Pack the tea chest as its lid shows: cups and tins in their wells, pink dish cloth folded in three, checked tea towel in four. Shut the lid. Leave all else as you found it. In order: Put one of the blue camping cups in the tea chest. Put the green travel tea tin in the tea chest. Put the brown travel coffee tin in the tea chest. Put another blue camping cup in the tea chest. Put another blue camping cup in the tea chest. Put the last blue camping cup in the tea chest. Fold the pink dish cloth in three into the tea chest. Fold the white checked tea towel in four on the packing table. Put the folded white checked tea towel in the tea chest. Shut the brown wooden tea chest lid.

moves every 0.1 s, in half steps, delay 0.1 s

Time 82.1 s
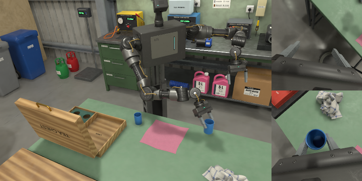C532 R594735513532577445414500450057e505706571 L663714596504590457400500491110e689653679

B500500498
B500500491
B500500480
B500500468
R496500497 L496500497 B500500458
R495500497 B500500448
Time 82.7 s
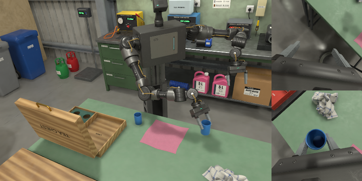C532 R586735510529577443411500454057e500706572 L660714590501590457400499496110e689653671

L496500497 B500500440
B500500433
R498500502500502500500 B500500428
L498498500 B500500421
B500500418
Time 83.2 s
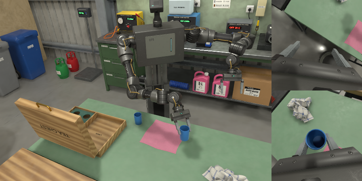C532 R545735500514577438403500478057e475706584 L636714559491590458402500520110e683653627

R498498500 B500500415
B500500416
B500500415
B500500417
B500500422
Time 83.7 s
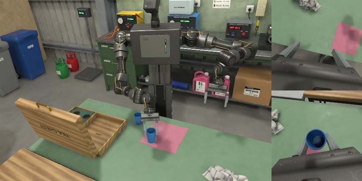C532 R498735502497577436400500505057e456706599 L602714534480590462411500546110e668653590

B500500427
B500500434
B500500441
R502498500 B500500449
B500500459
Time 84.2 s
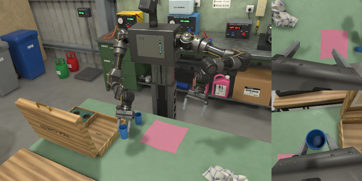C532 R457735515481577439404500529057e440706619 L566714520471590468425500567110e644653558

L502500500 B500500469
R504500499e495494497 L504500501 B500500480
hold
R504498499 L504500501
R502498500500498500500 L504500501
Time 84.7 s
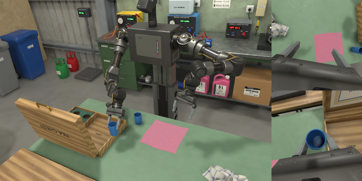C532 R443735522475577441408500539057e435705628 L551714517468590471432500574110e633653547

hold
hold
hold
R465500534500508500500
R430500566500514500500
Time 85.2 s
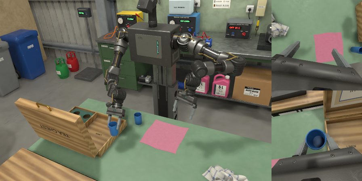C532 R443735522476577441408500538057e434706629 L552714517468590471432500574110e633653547

R409500588500518500500
R407498588500520500500
R409500588500520500500
R410502584500520500500
R409502586502520500500
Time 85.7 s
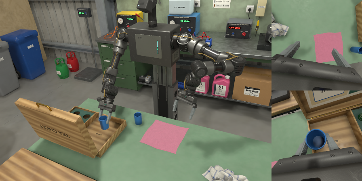C532 R421735543467577445415501552057e426715648 L552714517468590471432500574110e633653547

R409500586500520500500
R411500586500520502500
R409500588500520502500
R409500586502520500500
R411500586500520500500
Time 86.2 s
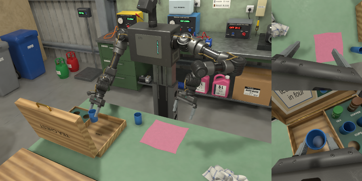C532 R400735562459577451424500565057e422719662 L552714517468590471432500574110e633653547

R412500584500520500500
R411500586500518500500
R412500584500518500500
R411500586500520502500
R412500584502520502500
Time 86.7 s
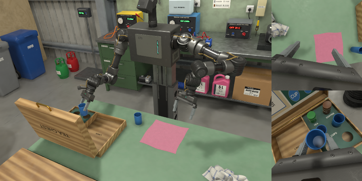C532 R378735584452577458435501576057e425724674 L552714517468590471432500574110e633653547

R412500584502520500500
R411504586500520500500
R418508582500518500500
R441522560500512500500e484496531
R467530532e479492533
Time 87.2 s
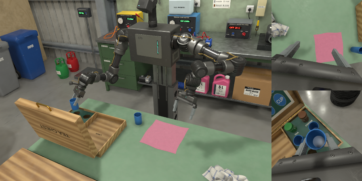C532 R354737607445577468450500586057e425725682 L552714517468590471432500574110e633653547

R485526513e484494527
R497514504e498500508
R502506500e499500504
R500502500e500500502
hold
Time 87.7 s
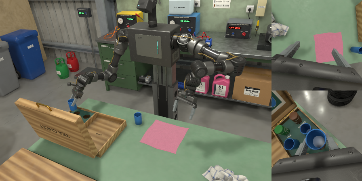C532 R351741610445577468451500587057e423724686 L552714517468590471432500574110e633653547

R500500500
hold
hold
hold
R507520504
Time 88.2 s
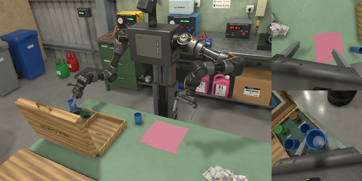C532 R351741610445577468451500587057e423724686 L552714517468590471432500574110e633653547

R513538509
R512548511
R507544507
R504538503
R502532500
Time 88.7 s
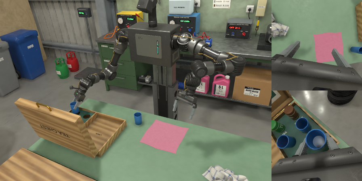C532 R353752611445577468450500587057e421723695 L552714517468590471432500574110e633653547

R500528500
R500528500
R500536500
R500540500
R502530502
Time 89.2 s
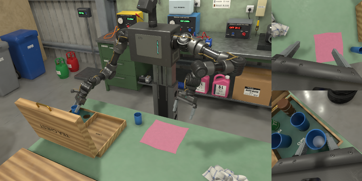C532 R353760611445577468451500587057e419722697 L552714517468590471432500574110e633653547

hold
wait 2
R500504500
R500504500500500500519
hold
hold
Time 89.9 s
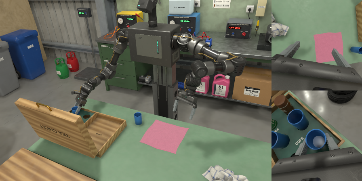C532 R353761611444577468451500587060e419722698 L552714517468590471432500574110e633653547

hold
hold
hold
R502476498
R505432497
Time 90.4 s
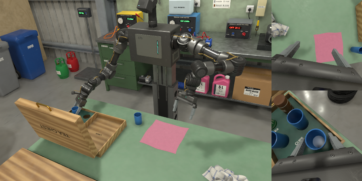C532 R353760611445577468451500587076e419722697 L552714517468590471432500574110e633653547

R526414491500494500500
R562432484502486500500
R597462474502476500500
R612482471500472500500
R616494470500472500500
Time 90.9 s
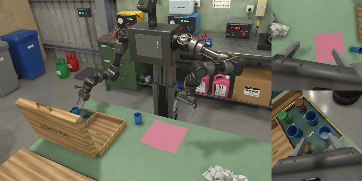C532 R367747607448577462441500581076e427726693 L552714517468590471432500574110e633653547

R614498470500472500500
R615500468500472498500
R617500466500472498500
R617498466500472500500
R618500469500472500500
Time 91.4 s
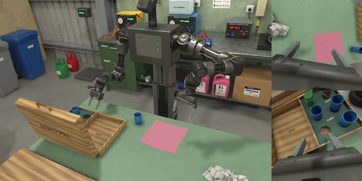C532 R400746599460577450422500562076e439730695 L552714517468590471432500574110e633653547

R614500470500472500500
R616500468498472500500
R618500469498470500500
R618502469500470498500
R621500467500470498500
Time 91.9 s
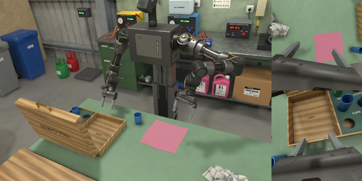C532 R428745592473577442409500541076e427726695 L551714517468590471432500574110e633653547

R620500469500472498500
R616500472500472500500
R618502470500472500500
R616500470500472500500e514500431
R618500470500472498500e539512436
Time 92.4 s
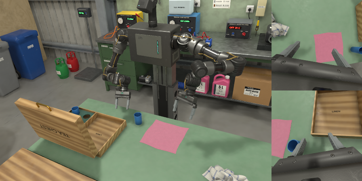C532 R455745585486577438402499521076e421723682 L552714517468590471432500574110e633653547

R620500473500470498500
R613500474500470500500
R587500481500478500500
R547500489500488500500
R515502497
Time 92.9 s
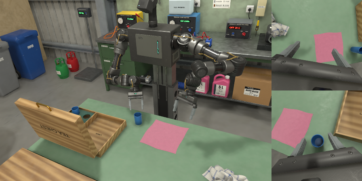C532 R482744579501577436400499498076e431724666 L552714517468590471432500574110e633653547

R504502501
hold
hold
hold
hold
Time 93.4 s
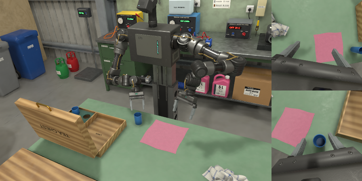C532 R482745579501577436400500498076e431725666 L552714517468590471432500574110e633653547

hold
hold
R498500500
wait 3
R498532498
R495566497500500498500e393426434
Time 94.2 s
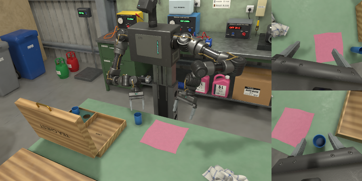C532 R482745579501577436400500498076e428723664 L552714517468590471432500574110e633653547

R485586495e400420431
R490586498e448448453
R498564502500500500500e479472471
R499532504
hold
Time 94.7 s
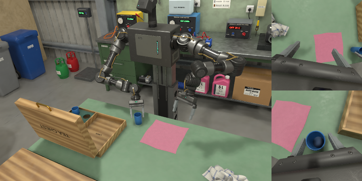C532 R481763578501577436400500498076e414710652 L552714517468590471432500574110e633652547

hold
hold
R500500500500500500476
hold
hold
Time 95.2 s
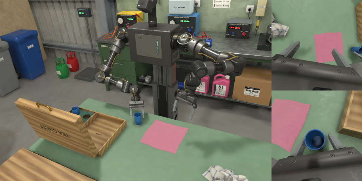C532 R481763578501577436400500498076e414710652 L552714517468590471432500574110e633653547

hold
hold
hold
R498494500500500500493
R498460502
R495424503500502500504
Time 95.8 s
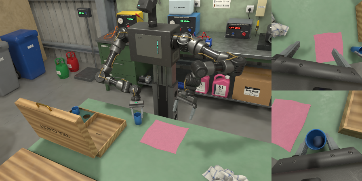C532 R481762578501577436400500498056e414711653 L552714517468590471432500574110e633653547

R481402502500510500500
R462404507498518500500
R439414510498524500500e605570578
R418430514500528502500e578544558
R394452520502532502500e543524549
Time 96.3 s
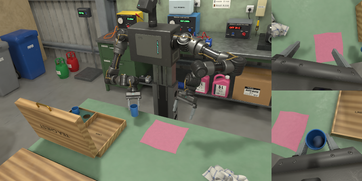C532 R474742579496577436400501508056e431725670 L552714517468590471432500574110e633653547

R384474522500530502500e498506542
R377490522500530500500
R379498523500528500500
R381496523500528500500
R379496523498528502500
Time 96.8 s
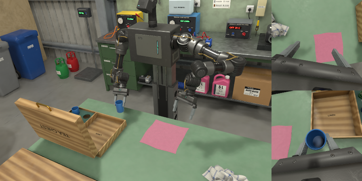C532 R443736585478578441406500535056e437729685 L552714517468590471432500574110e633653547

R379496523498528502500
R379496523500528502500
R379498523500528500500
R381498523500528500500
R379498525500528500500
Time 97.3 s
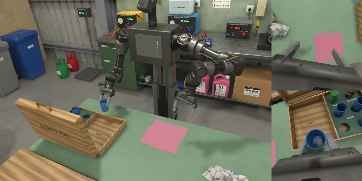C532 R413736591465577447417500556056e439730688 L552714517468590471432500574110e633653547

R381496525500528500500
R381498523500528502500
R383502524500528502500
R400512521500522502500
R436526514
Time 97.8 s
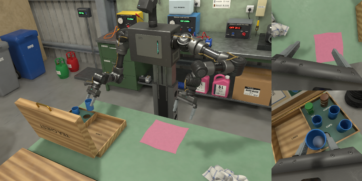C532 R386736596454577456431500572056e436729685 L552714517468590471432500574110e633653547

R471528504500504500500
R492518500
R498508500
R500504500
R498504500
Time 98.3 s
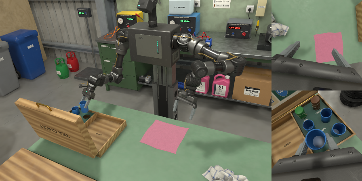C532 R377741598452577459435500576056e435729686 L552714517468590471432500574110e633653547

hold
R500500500
hold
hold
hold
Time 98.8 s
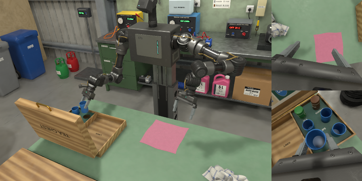C532 R377741598452577459435500576056e435729685 L552714517468590471432500574110e633653547

hold
R502520500
R502540498
R502550500
R502544500
R502536500
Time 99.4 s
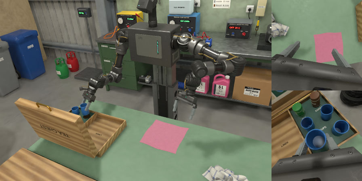C532 R377749598452577459435500576056e433728690 L552714517468590471432500574110e633653547

R500530500
R500528500
R502530500
R500536500
R500540502
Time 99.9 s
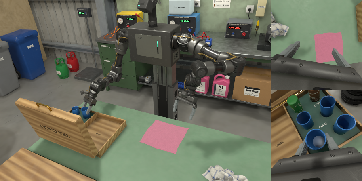C532 R377757598452577459435500576056e433728692 L552714517468590471432500574110e633653547

R500528500
hold
R502502500
hold
hold
R500502500500500500517 L489514516500504500460
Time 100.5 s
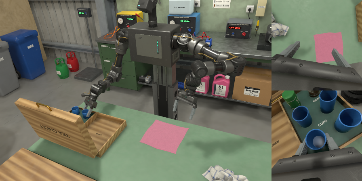C532 R377761598452577458435500576056e433728692 L552714517468590471432500574110e633653547

R500494500 L479526535500506502460
R500456500 L473534544500508502460
R505412497498498500500 L473534544498508502460
R526398483495492503500 L471534543498508502462
R553418468493486507500 L473534544500508502500
